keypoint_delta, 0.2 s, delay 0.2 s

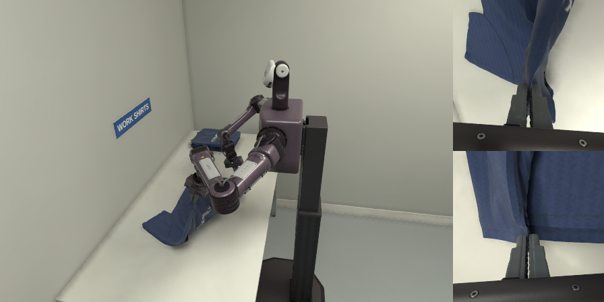R 31 1072 1696, 27 96 -6, -94 27 22, 2. L -190 880 1186, -31 93 17, 82 36 -45, 4. Base. Camera 1909, -2 47 88, 100 4 0

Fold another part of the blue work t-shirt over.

R499501501495500501504498499 L503510492499499500506503495
